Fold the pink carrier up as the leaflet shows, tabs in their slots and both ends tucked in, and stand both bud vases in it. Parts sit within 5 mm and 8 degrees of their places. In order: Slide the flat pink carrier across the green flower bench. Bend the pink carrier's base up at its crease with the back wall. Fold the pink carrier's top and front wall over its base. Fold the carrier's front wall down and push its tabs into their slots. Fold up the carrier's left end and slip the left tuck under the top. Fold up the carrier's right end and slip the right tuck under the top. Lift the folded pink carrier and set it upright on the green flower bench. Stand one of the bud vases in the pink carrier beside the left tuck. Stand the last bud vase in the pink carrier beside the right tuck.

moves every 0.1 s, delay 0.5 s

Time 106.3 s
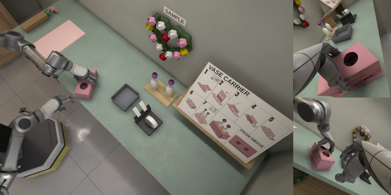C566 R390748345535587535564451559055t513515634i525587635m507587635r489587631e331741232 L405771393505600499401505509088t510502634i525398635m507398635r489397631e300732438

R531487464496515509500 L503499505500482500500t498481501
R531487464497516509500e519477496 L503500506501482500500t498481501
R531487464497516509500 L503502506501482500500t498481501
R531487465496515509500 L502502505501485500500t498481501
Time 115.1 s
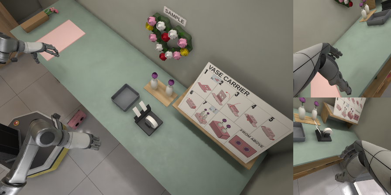C566 R433730290499600500600500496055t513515634i525587635m507587635r489587631e355712227 L349745418509599504411510455104t509510633i525388635m507387635r489387631e262743450

B494495499
B483486498
B472477497
B463470496
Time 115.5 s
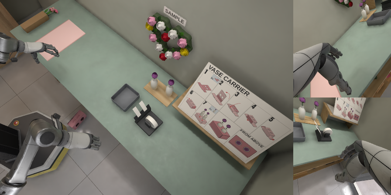C566 R433730290499600500600500496055t513515634i525587635m507587635r489587631e355712227 L349745418509599504411510455104t509510633i525388635m507387635r489387631e262743450

B457465496
B455463496
B457465496
B462469496
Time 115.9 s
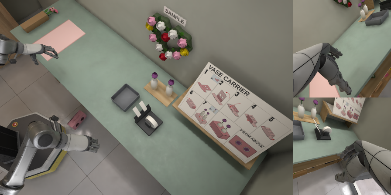C566 R430731286499600499600501495055t513515634i525587635m507587635r489587631e352712223 L347746414509600504411510455104t509510633i525388635m507387635r489387631e260743447

B471476496
B482485498
L500501504500500500500
hold
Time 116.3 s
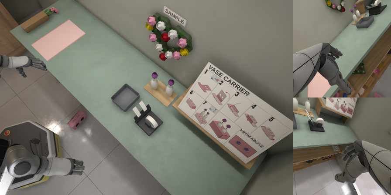C566 R416730261500600500600500494055t513515634i525587635m507587635r489587631e339712202 L335745390510599504411511456104t509510633i525388635m507387635r489387631e249743427

L500501503
hold
hold
hold
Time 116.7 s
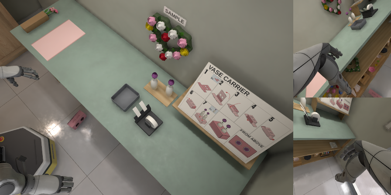C566 R409730248500600500600500493055t513515634i525587635m507587635r489587631e330712188 L328745377510599505410511457104t509510633i525388635m507387635r489387631e242743413

hold
hold
hold
hold
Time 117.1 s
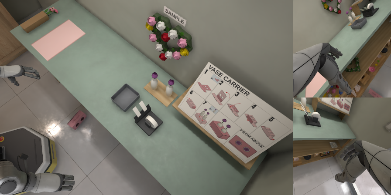C566 R409730249499600500600501493055t513515634i525587635m507587635r489587631e330712187 L329745379509599504410510457104t509510633i525388635m507387635r489387631e242743413

hold
R498501500 L499501500
R499504500e501506502 L499505500e501505500
R499508500e502510502 L499509500e501510500
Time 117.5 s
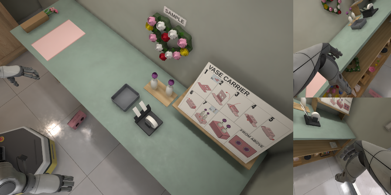C566 R409730249499600500600501493055t513515634i525587635m507587635r489587631e330712187 L329745378509599505410510457104t509510633i525388635m507387635r489387631e242743413

R499511500e502513501 L499511500e502513500
R499513501e501515501 L499514500e501515500
R499517501e501518502 L499517500e501518500
R499520500e501520501 L499520501e500520500
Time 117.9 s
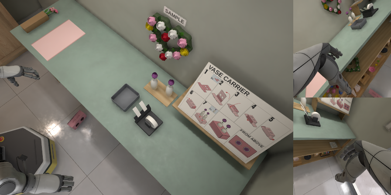C566 R409731249500600500600500493055t513515634i525587635m507587635r489587631e330712187 L329746378510599505410511457104t509510633i525388635m507387635r489387631e242743413

R499523500e500523501 L499523501e499522500
R499525500e499524501 L498526500e497523499
R499523500e500523502 L498524500e498522499
R498520500e501521502 L499520500e501520500
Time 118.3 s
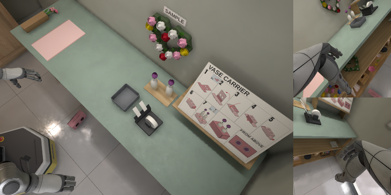C566 R409737249500600500600500493055t513515634i525587635m507587635r489587631e330717187 L329752378510599505410511457104t509510633i525388635m507387635r489387631e242748413

R498518500e501521501 L499518500e502520501
R499520500e501521501 L499520500e501521500
R499521500e501521502 L499521500e500521500
R499519500e501521502 L499520500e501520500
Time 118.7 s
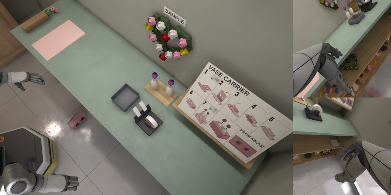C566 R409747249499600500600501493055t513515634i525587635m507587635r489587631e329727187 L329762378509599504410510457104t509510633i525388635m507387635r489387631e241758413

R499519501e501521502 L499520501e501520500
R499518501e502520502 L499519501e502520500
R499520500e501521501 L499520500e501521500
R499519500e501521501 L499519500e502521500
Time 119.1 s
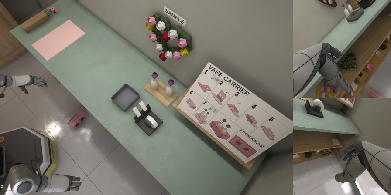C566 R409757249499600500600501493055t513515634i525587635m507587635r489587631e329736187 L329771378509599505410511457104t509510633i525388635m507387635r489387631e241767413

R499520500e501522501 L499521500e501522500
R499521500e501523501 L499522500e501522500
R499521500e501523501 L499521500e501522500
R499521500e501522501 L499521500e501522499
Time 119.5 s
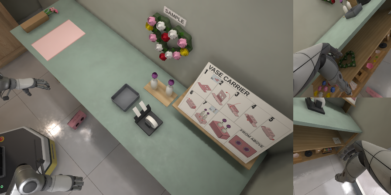C566 R409765249500600500600500493055t513515634i525587635m507587635r489587631e329745187 L329780379509599505410511457104t509510633i525388635m507387635r489387631e241775413

R499520500e501522501 L499521500e501521499
R499520500e501521501 L499520500e501521500
R499521501e501522502 L500521500e501521500
R499520501e501522502 L499521500e501521500
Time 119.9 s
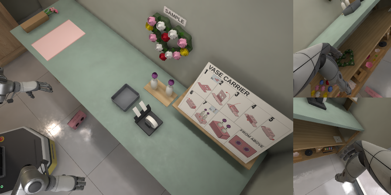C566 R409775249499600500600500493055t513515634i525587635m507587635r489587631e329754187 L329790378509599505410511457104t509510633i525388635m507387635r489387631e241785413

R499521500e500522501 L499521500e500521500
R499519500e500521501 L499520500e500521500
R499519500e501521501 L499520500e501521500
R499519500e501521501 L499520500e501521500
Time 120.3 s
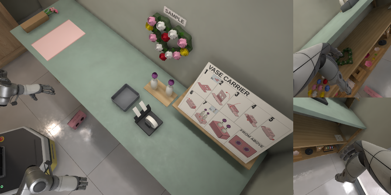C566 R409784249499600500600500493055t513515634i525587635m507587635r489587631e329764187 L329799378510599505410511457104t509510633i525388635m507387635r489387631e241794413

R499519500e501521501 L499519501e501521500
R499519500e501521501 L499520501e501521500
R499522500e500523501 L499522500e500522500
R499522500e500523501 L500522500e500522500
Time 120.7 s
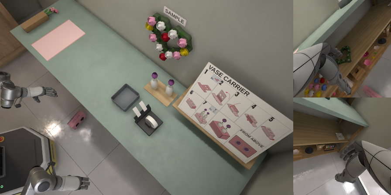C566 R409793249500600500600500493055t513515634i525587635m507587635r489587631e329773187 L329808378510599505410511457104t509510633i525388635m507387635r489387631e241803413

R499520500e501521501 L500520500e501521500
R499518501e501520501 L499519500e502520500
R499519501e501521501 L499520500e501521500
R499521500e500522501 L499521500e500521500
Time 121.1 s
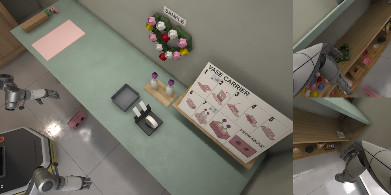C566 R409802249500600500600500493055t513515634i525587635m507587635r489587631e329782187 L329817379510599505410511457104t509510633i525388635m507387635r489387631e241813413

R499520500e500522501 L499520500e500521500
R499519500e501521501 L499520500e501521500
R499520500e501522501 L499521500e501522500
R499520500e501522501 L500520500e501522500
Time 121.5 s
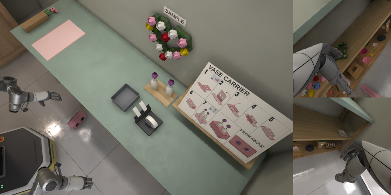C566 R409811249500600500600500493055t513515634i525587635m507587635r489587631e329791187 L329826378510599505410511457104t509510633i525388635m507387635r489387631e241822413

R499518500e501520501 L500518500e502520500
R500514500e502518501 L499515500e503519501
R500511500e502515501 L499512500e503516501
R499508500e501511501 L499508500e502511500
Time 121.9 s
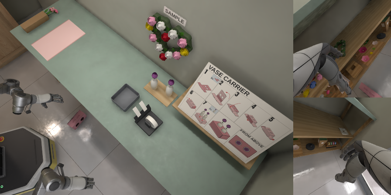C566 R409821249500600500600500493055t513515634i525587635m507587635r489587631e329800187 L329836378510599505410511457104t509510633i525388635m507387635r489387631e241831413

R499505500e500506501 L499505500e500505500
Le500502500
hold
hold
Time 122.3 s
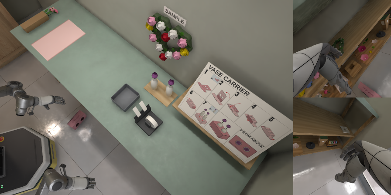C566 R409828249500600500600500493055t513515634i525587635m507587635r489587631e330809187 L329843378510599505410511457104t509510633i525388635m507387635r489387631e242840413

hold
L498522503500506501500
L497544505500513501500
L496554507500515501500
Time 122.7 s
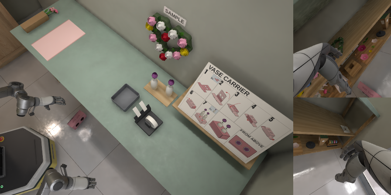C566 R409830249500600500600500493055t513515634i525587635m507587635r489587631e330812187 L329845378510599505410511457104t509510633i525388635m507387635r489387631e242843413

L496554506500515501500
L495554506500515501500e467494509
L495554506499515501500
L495554507499515501500
L496553507499515501500
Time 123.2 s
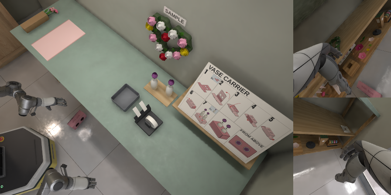C566 R409830249499600500600501493055t513515634i525587635m507587635r489587631e330812187 L328854379508600504407509465104t509510633i525388635m507387635r489387631e234843415

R499499500 L496553506500515500500
L496553506500515500500
L496554506499515501500
L496554507499515501500
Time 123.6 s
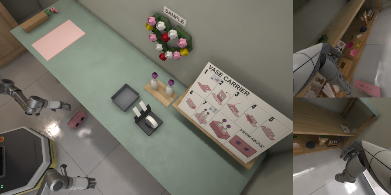C566 R409830249500600500600500493055t513515634i525587635m507587635r489587631e330812187 L327877382506600503401507487104t509510633i525388635m507387635r489387631e221841418

L496553507500515501500
L496553506500516501500
L497553505500516501500
L496553506500515501500
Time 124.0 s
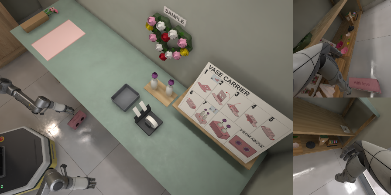C566 R409830249500600500600500493055t513515634i525587635m507587635r489587631e330812187 L325900384505600501401505510104t509510633i525388635m507387635r489387631e217840419

L496552506500515502500
L497548506500514502500
L499528505500508501500
L500508503
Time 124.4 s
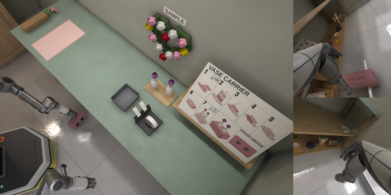C566 R409830249500600500600500493055t513515634i525587635m507587635r489587631e330812187 L324923387502600500405502532104t509510633i525388635m507387635r489387631e223839420

L499500501
hold
L500502500
L500515499
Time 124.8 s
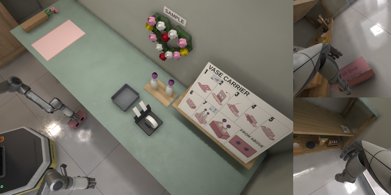C566 R409830249500600500600500493055t513515634i525587635m507587635r489587631e330812187 L322946389500600500415500553104t509510633i525388635m507387635r489387631e240836420

L499528499
L497528500
L494520503
L492508505
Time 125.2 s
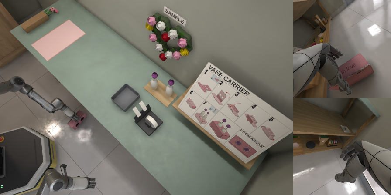C566 R409830249500600500600500493055t513515634i525587635m507587635r489587631e330812187 L322949390500600500416500554104t509510633i525388635m507387635r489387631e243836420

L490499507
L486492508
L484489510
L482489510
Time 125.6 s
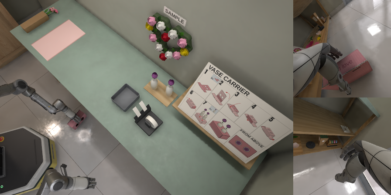C566 R409830249499600500600500493055t513515634i525587635m507587635r489587631e330812187 L322958390500600499416500554104t509510633i525388635m507387635r489387631e249839415

L482490511
L481492512
L482494512
L483497510
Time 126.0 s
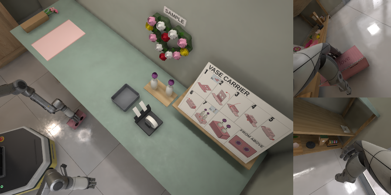C566 R409830249499600500600501493055t513515634i525587635m507587635r489587631e330812187 L317959392500600500416500554104t509510633i525387635m507387635r489387631e246839416

L487498508
L492499505
L497499501
hold
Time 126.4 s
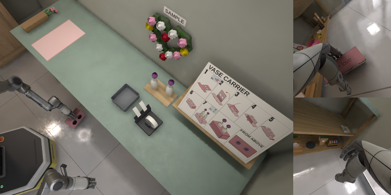C566 R409830249500600500600500493055t513515634i525587635m507587635r489587631e330812187 L310955397500600500416500554104t509510633i525388635m507387635r489387631e238835422

hold
hold
hold
hold
